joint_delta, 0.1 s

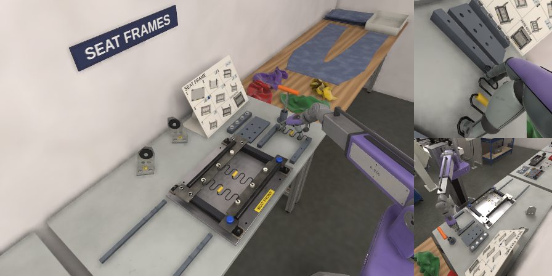R joints 43 78 162 25 -48 -56, 619 -441 27, -2 -14 -99, 100 -2 -1, 81, tips 16 1 122, 21 97 120, 4 96 123, -8 31 78, -18 32 70. Torso joints 716. Base. Camera 271 643 999, 48 -56 -68, -79 -62 -4

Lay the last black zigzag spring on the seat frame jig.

R500505498498496503497t500502500i500498500m500498500r500500500l500500500 B500500500
